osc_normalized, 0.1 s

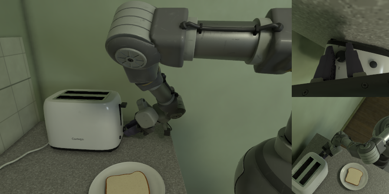R 577 23 36, 75 29 -60, -58 72 -39, 23. Camera 83 435 406, 65 -68 -34, -72 -70 0

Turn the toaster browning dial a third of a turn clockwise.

[0.000, -0.001, -0.001, 0.095, 0.075, 0.001, 0.68]
